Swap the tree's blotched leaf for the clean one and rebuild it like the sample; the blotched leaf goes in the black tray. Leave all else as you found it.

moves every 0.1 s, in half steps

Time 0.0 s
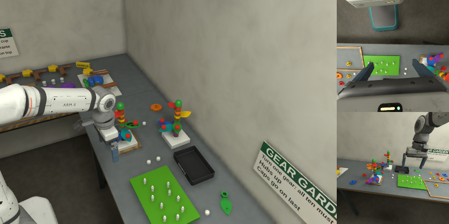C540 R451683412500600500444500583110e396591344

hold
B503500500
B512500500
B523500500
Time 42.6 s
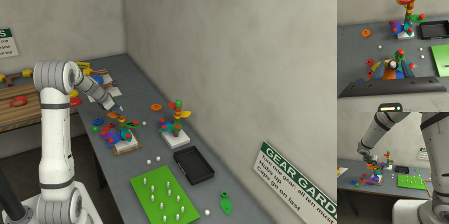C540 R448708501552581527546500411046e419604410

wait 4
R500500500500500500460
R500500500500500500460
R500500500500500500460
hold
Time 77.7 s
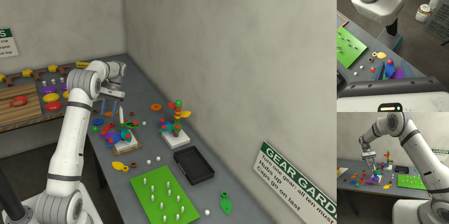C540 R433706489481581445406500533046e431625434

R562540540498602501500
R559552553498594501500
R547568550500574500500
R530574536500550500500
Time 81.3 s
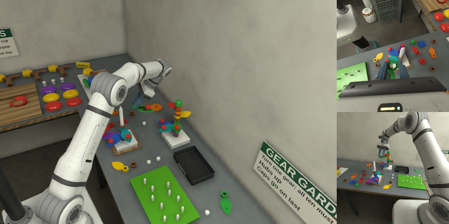C540 R467694494442581486477500597028e456622423

R610564465502538499500
R611564467500538500500
R613564466499536498500
R613566466499536498500
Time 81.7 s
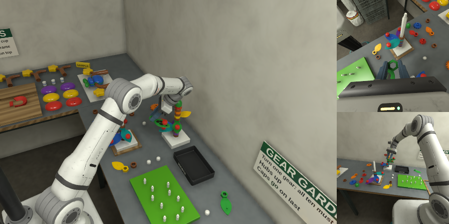C540 R489707487441580502503500600028e469625418

R611568467501536497500
R608572468502536499500
R604576470500536500500
R600584470500534500500
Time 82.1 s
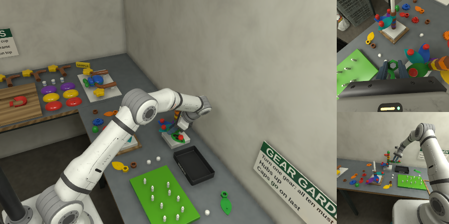C540 R511722480443581516528500596028e482633414

R593590471499532498500
R588592474499528498500
R580588476499526498500
R559566483502520499500
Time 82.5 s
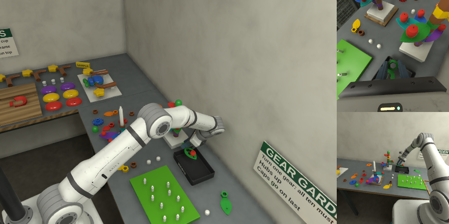C540 R529740474448581527547501588028e494646412

R535540489502512499500
R515518494
R508510498499502498500
hold
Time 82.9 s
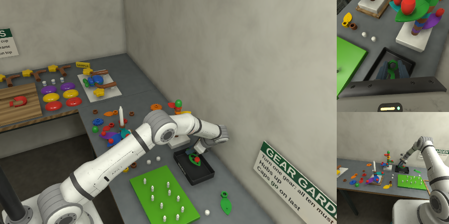C540 R534746473449581531551500586028e497650410

hold
hold
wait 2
R497504490500502500500
R494512480500504500500
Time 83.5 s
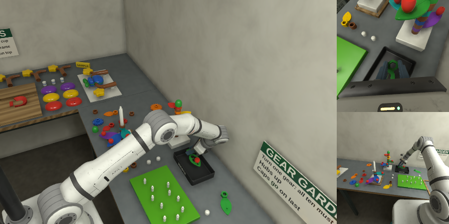C540 R534747472450581531552500585028e497650410

R494528480
R496544488
R500552496
R501548497
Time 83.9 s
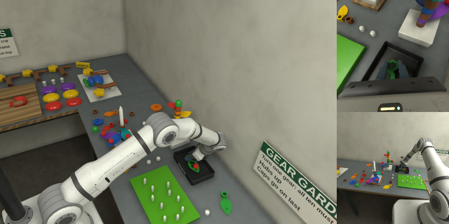C540 R533755470450581531553500585028e499652410

R499532498
R499520498
R500508500
R500502500500500500518
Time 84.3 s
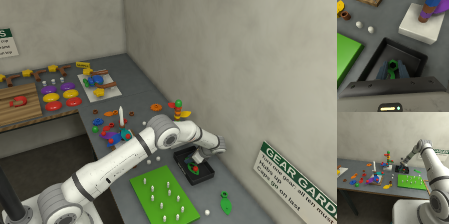C540 R534759469451581531553500585028e500655411

hold
hold
hold
hold
hold
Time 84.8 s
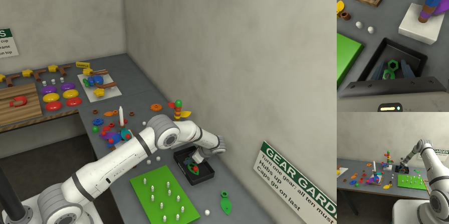C540 R533759470450581531553500585046e500655411

R499486498
R501472497
R508456485
R516452467
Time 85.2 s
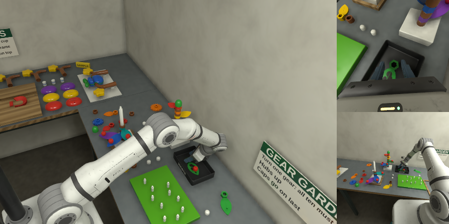C540 R534755469450581531553500585046e499652409

R529464444
R535484430
R531498439
R520500460
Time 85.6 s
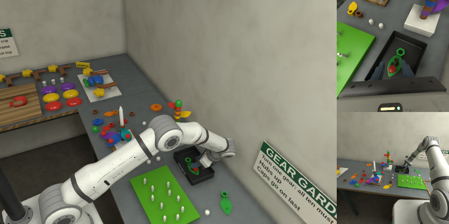C540 R541750456450581532553500585046e501648402

R509500482
R504500491
R503500496
hold
hold
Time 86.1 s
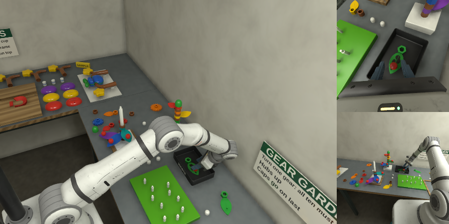C540 R542750454450581531553500585046e502649401

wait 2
R500516500
R500532500
R500540500
R498532501
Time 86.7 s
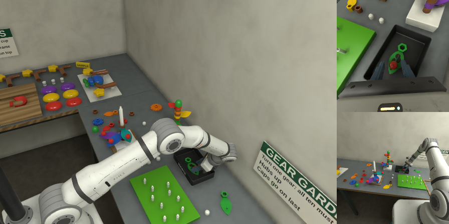C540 R542755454450581531553500585046e503652401

R498522501
R501514502
hold
R500500500
